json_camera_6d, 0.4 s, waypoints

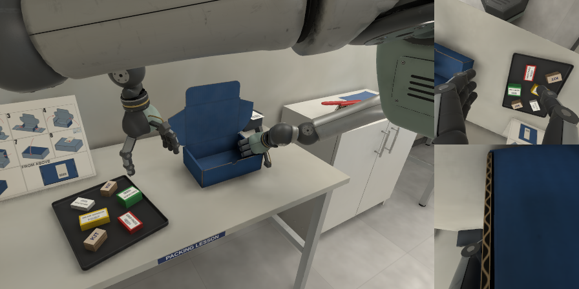R 121 14 1074, -39 20 90, -88 21 -43, 6, tips 0 -11 146, 23 12 147, 0 13 146, -23 13 146. L -169 33 684, 8 81 58, -68 47 -57, 107, tips 0 63 145, 23 -61 147, 0 -62 146, -23 -62 147. Base. Camera 577, 2 -88 -48
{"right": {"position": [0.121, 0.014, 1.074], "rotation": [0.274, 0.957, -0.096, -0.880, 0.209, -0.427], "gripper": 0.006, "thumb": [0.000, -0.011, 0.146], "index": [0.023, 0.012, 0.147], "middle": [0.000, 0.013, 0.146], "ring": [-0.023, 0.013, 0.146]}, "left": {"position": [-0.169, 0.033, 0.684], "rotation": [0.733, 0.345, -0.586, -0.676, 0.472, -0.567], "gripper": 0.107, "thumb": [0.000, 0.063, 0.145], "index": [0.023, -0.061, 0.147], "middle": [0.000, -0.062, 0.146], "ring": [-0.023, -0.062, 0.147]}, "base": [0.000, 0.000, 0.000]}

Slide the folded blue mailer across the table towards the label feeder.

{"right": {"position": [0.122, 0.007, 1.069], "rotation": [0.279, 0.953, -0.114, -0.880, 0.206, -0.429], "gripper": 0.012, "thumb": [0.000, -0.015, 0.146], "index": [0.023, 0.017, 0.147], "middle": [0.000, 0.018, 0.147], "ring": [-0.023, 0.018, 0.146]}, "left": {"position": [-0.253, 0.023, 0.648], "rotation": [0.631, 0.384, -0.674, -0.776, 0.295, -0.558], "gripper": 0.107, "thumb": [0.000, 0.063, 0.145], "index": [0.023, -0.062, 0.147], "middle": [0.000, -0.062, 0.147], "ring": [-0.023, -0.062, 0.147]}, "base": [0.000, 0.000, 0.000]}
